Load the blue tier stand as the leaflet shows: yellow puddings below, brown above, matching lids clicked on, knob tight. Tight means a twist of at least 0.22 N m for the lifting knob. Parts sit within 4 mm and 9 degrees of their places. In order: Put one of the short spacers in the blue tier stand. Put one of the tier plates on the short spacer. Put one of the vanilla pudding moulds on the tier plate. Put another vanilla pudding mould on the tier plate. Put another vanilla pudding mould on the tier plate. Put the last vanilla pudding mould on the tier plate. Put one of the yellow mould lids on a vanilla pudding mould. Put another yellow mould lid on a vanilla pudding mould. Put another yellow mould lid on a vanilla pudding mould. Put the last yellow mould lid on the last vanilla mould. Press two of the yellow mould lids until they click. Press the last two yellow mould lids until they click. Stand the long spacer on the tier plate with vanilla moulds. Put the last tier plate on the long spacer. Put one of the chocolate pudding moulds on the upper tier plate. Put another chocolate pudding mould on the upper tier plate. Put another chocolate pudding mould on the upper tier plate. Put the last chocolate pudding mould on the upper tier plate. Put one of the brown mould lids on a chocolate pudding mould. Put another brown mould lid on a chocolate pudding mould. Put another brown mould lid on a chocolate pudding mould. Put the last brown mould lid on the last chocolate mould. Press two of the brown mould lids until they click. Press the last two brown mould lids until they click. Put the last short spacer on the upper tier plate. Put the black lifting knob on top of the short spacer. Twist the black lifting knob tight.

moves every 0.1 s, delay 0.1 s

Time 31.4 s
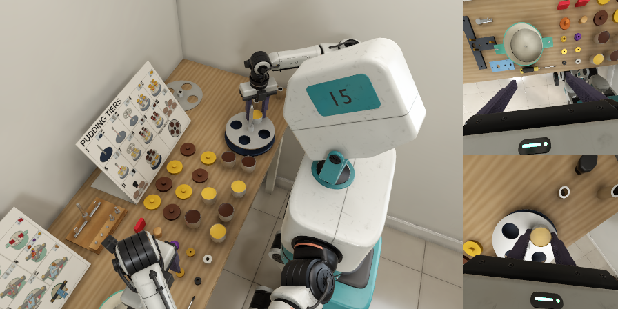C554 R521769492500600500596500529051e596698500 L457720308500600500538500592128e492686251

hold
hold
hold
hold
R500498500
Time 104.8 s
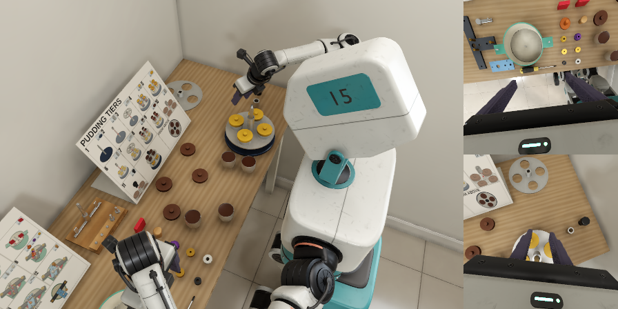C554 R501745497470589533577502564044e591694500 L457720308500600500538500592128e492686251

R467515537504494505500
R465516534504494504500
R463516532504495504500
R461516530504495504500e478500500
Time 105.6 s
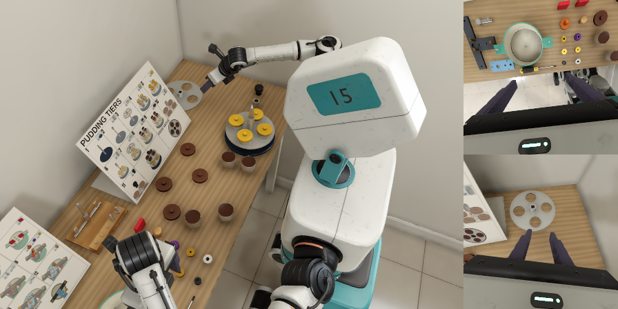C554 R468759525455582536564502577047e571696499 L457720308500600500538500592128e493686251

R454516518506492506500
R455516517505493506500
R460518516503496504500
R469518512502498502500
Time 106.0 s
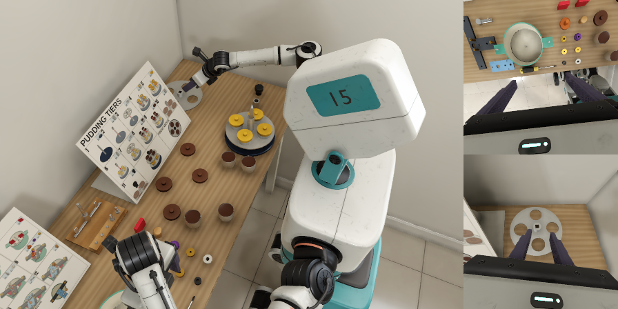C554 R448766534446576536556500583047e555701495 L457720308500600500538500592128e492686251

R480515507
R490511503501499501500
R496505501
R499501500500500501500
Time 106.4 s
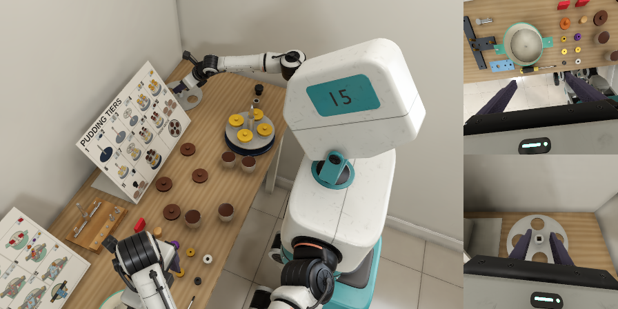C554 R441771536444575536554500584047e549705492 L457720308500600500538500592128e492686251

hold
hold
R500510500
R500518499
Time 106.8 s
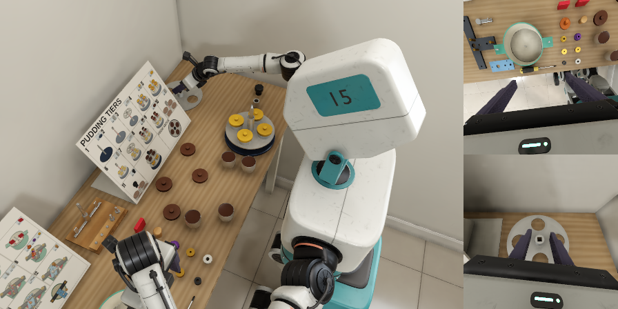C554 R441772536444574536555500584047e549705492 L457720308500600500538500592128e492686251

R500518499
R500513500
R500507500
hold
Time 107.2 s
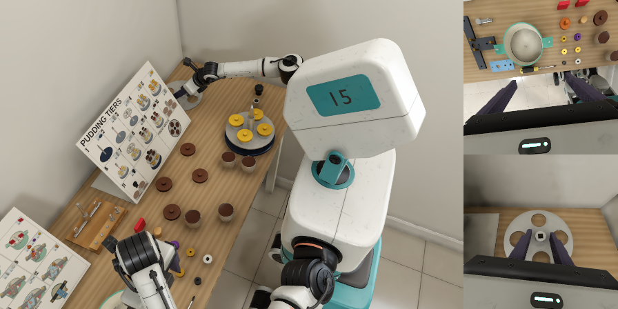C554 R441779536444574536555500584047e548708491 L457720308500600500538500592128e492686251

hold
R501500500500500500460
R500500500500500500460
R500500500500500500460
hold
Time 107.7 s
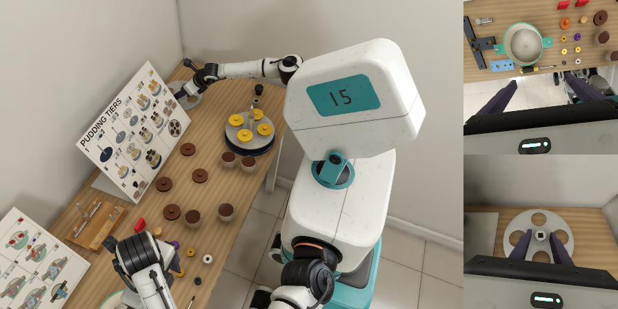C554 R441779536444574536555500584047e548708491 L457720308500600500538500592128e492686251

R500500500500500500460
hold
R500498500
R501489500500503500500
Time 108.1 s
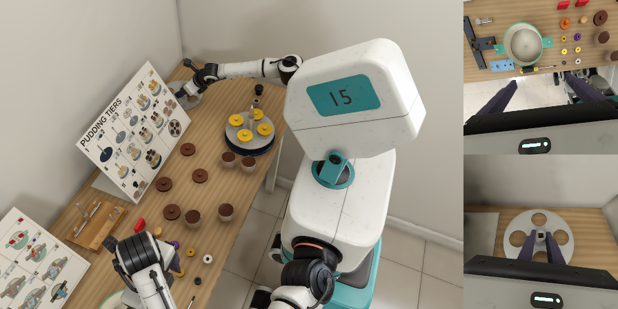C554 R441779536444574536555500584026e548708491 L457720308500600500538500592128e492686251

R503476500500506500500
R509463497500509500500
R516457495500512500500
R522460493500513500500
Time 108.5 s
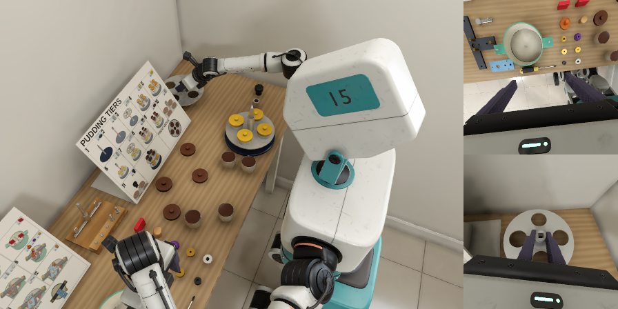C554 R445765535450575544566500575026e552700493 L457720308500600500538500592128e492686251

R525467491500513500500
R526475491500514500500
R525480492500516500500
R527483491500518500500
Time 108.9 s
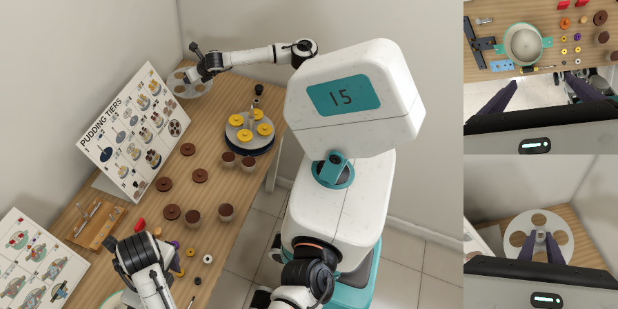C554 R456753531461574554581500559026e557694495 L457720308500600500538500592128e492686251

R530484489500518500500
R534483486500517500500e507487501
R539482483500517500500
R542481479500517500500
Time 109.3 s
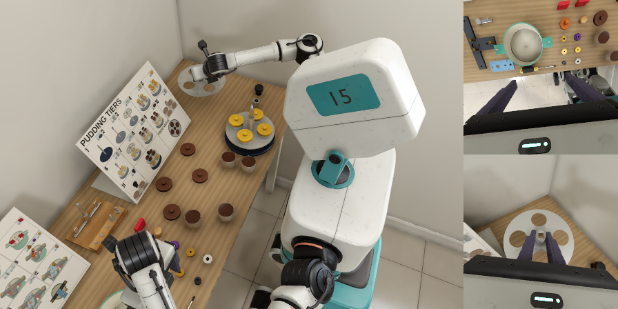C554 R471746525476574563593500536026e561689496 L457720308500600500538500592128e492686251

R542480475500518499500
R541479472499519499500
R539478468499518500500
R537479466500518499500e496483495
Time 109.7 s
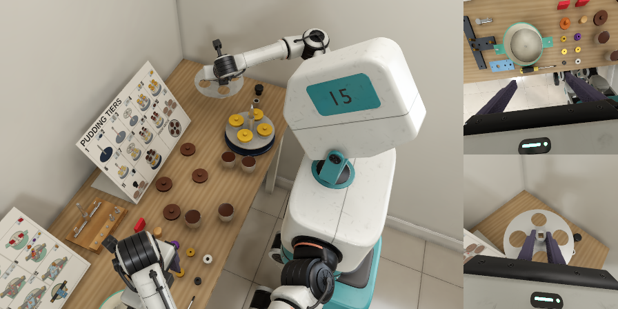C554 R489737513493574566600501509026e564686496 L457720308500600500538500592128e492686251

R534480465500518499500e491474490
R529482466500518499500e490471488
R525484469500517499500e490471486
R522487473500517499500e490472485
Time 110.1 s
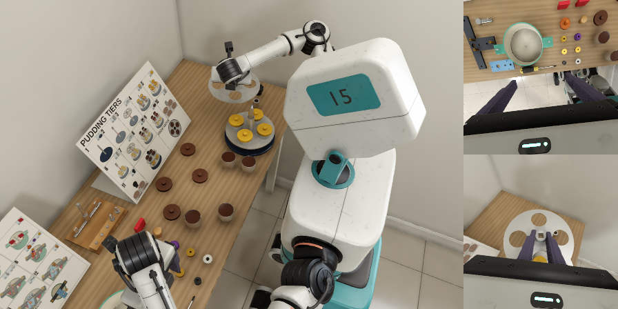C554 R502729499511574566599500483026e560674491 L457720308500600500538500592128e492686251

R520490475500517500500e489477485
R517493476499516500500e491479486
R517496477499515500500e492480485
R519502475500514499500e493481485
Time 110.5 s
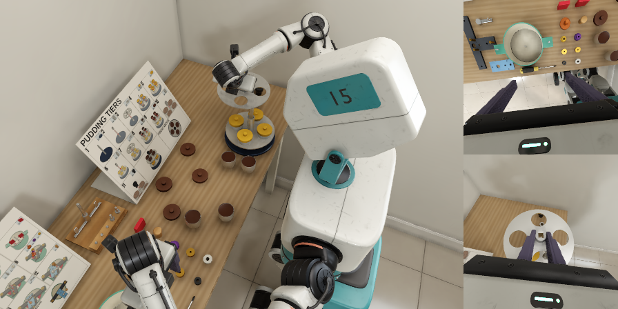C554 R510726488527575561591500459026e556664485 L457720308500600500538500592128e492686251

R519510473500512499500e493482485
R513515481500509500500e493487488
R506515492500506500500e494496494
R502509498
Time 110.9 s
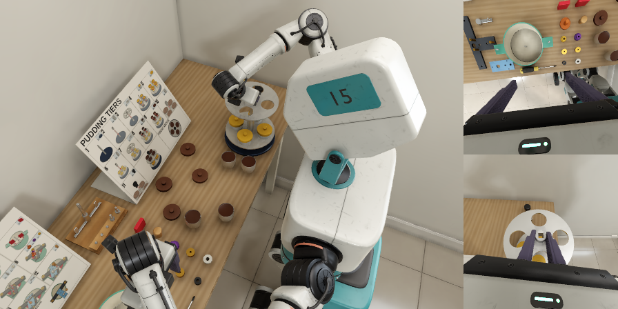C554 R516731480536574557584500447026e553659480 L457720308500600500538500592128e492686251

R500503499499501500500
hold
hold
R500506500
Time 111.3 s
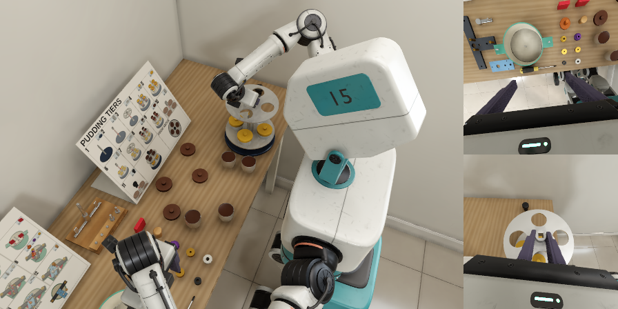C554 R516732480536575556584500446026e553659480 L457720308500600500538500592128e492686251

R500513500
R500515500
R499515500
R500517500
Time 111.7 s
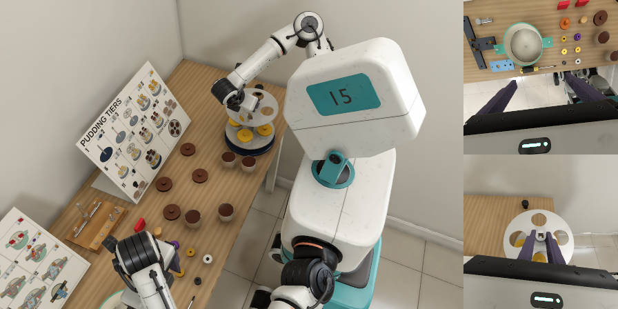C554 R516739480536574556584500446026e551662481 L457720308500600500538500592128e492686251

R500519499
R500520499
R500519500
R500514500
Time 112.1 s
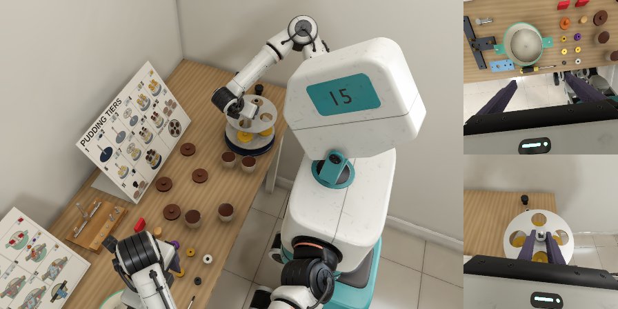C554 R516748480536574556584500446026e548666482 L457720308500600500538500592128e492686251

R500509500
hold
hold
hold
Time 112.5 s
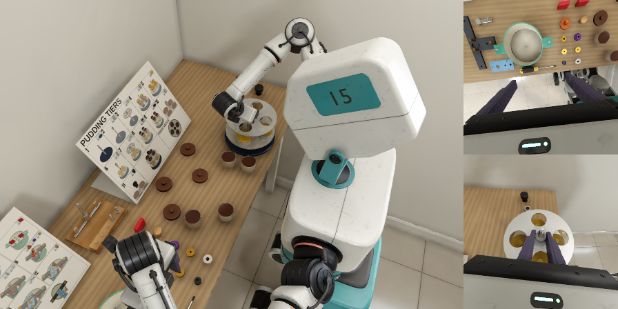C554 R516750480536575556584500446026e547667482 L457720308500600500538500592128e492686251

hold
R500500500500500500518
hold
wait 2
R499498499
